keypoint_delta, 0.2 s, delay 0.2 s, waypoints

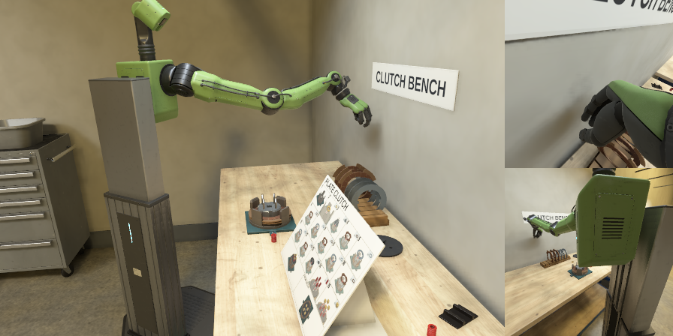R 458 328 1530, 32 91 27, 55 5 -83, 13, tips 15 33 125, 24 61 125, 6 60 126, -10 40 66. Base. Camera 646, -2 32 95, 100 5 0

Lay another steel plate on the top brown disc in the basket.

R489468418488512473480511459t500500500m501500500r500501500 B500500500
